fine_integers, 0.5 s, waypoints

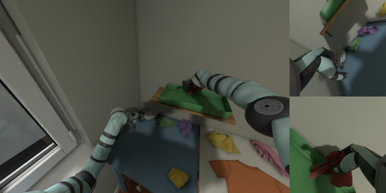R 788 -116 1167, 46 -7 -88, 87 -13 47, 15, tips 13 26 104, 17 54 106, 3 54 106. L 529 218 963, 17 -4 -98, -96 22 -17, 40, tips 13 -13 104, 18 -65 105, 4 -66 105. Base. Head 17 29. Camera 116 28 1457, 80 26 -53, 30 -96 -2
78849,-11600,116699,20768,17823,4470,1536,1328,2607,10424,1739,5360,10569,347,5448,10578,52923,21842,96317,-18859,23704,-2106,3986,1298,-1297,10439,1754,-6509,10540,355,-6579,10533,0,0,0,3003,4998

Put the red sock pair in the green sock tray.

78385,-11512,113467,20782,17846,4412,1371,1317,2686,10435,1737,5287,10511,348,5431,10557,52927,21832,96317,-18864,23710,-2092,3959,1315,-1301,10438,1752,-6426,10538,357,-6573,10529,11,0,4,2994,4999
